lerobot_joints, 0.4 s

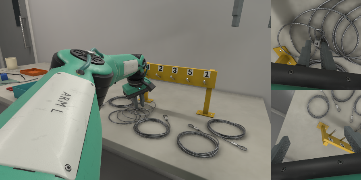R joints 138 22 -125 61 -46 102 -151, 656 -223 364, 0 0 -100, 0 100 0, 110. L joints 96 3 -111 31 -66 66 -136, 871 73 21, 27 -17 -95, -29 92 -25, 19. Torso joints 452. Camera 171 196 333, 94 -14 -32, -14 -99 2
{"right_j1.pos": 138.2, "right_j2.pos": 22.2, "right_j3.pos": -124.9, "right_j4.pos": 60.7, "right_j5.pos": -46.4, "right_j6.pos": 101.7, "right_j7.pos": -150.7, "right_grip.pos": 100, "left_j1.pos": 96.2, "left_j2.pos": 2.9, "left_j3.pos": -111.3, "left_j4.pos": 30.5, "left_j5.pos": -66.3, "left_j6.pos": 66.2, "left_j7.pos": -136.2, "left_grip.pos": 17, "t1.pos": 452.4}

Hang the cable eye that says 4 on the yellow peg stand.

{"right_j1.pos": 138.2, "right_j2.pos": 22.2, "right_j3.pos": -124.9, "right_j4.pos": 60.7, "right_j5.pos": -46.4, "right_j6.pos": 101.7, "right_j7.pos": -150.7, "right_grip.pos": 100, "left_j1.pos": 96.1, "left_j2.pos": 2.8, "left_j3.pos": -111.3, "left_j4.pos": 30.4, "left_j5.pos": -66.3, "left_j6.pos": 66.2, "left_j7.pos": -136.2, "left_grip.pos": 0, "t1.pos": 452.4}
